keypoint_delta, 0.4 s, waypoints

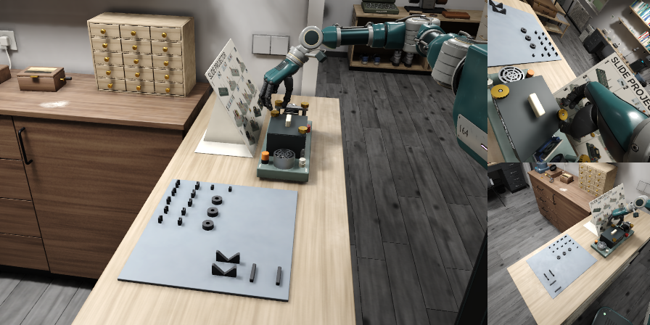R 114 538 1332, -2 100 -1, -93 -2 -38, 34, tips 15 22 125, 23 71 125, 6 71 126, -10 40 66, -21 39 59. Base. Camera 695, 1 49 87, 100 -2 0

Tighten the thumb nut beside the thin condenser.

R498515502505500502497500498t500500500m500500500r500500500l500500500 B500500500
